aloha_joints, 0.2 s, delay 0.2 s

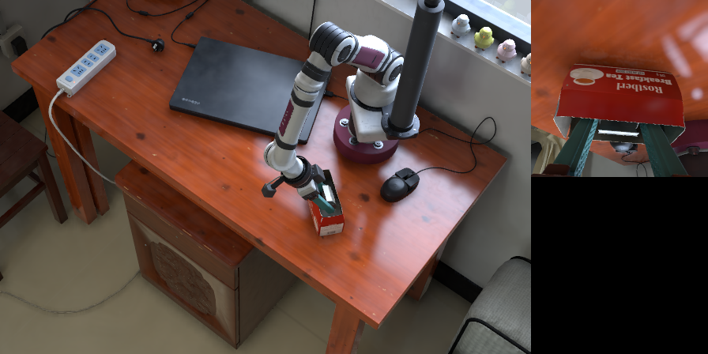R joints -40 37 121 -143 -58 32, 140 206 54, -49 -5 -87, 10 -100 0, 49. Camera 439 1231 1744, -8 -54 -84, -99 11 2
[-0.696, 0.643, 2.104, -2.493, -1.017, 0.556, 0.61]

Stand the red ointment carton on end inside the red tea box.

[-0.696, 0.640, 2.105, -2.493, -1.020, 0.558, 0.75]
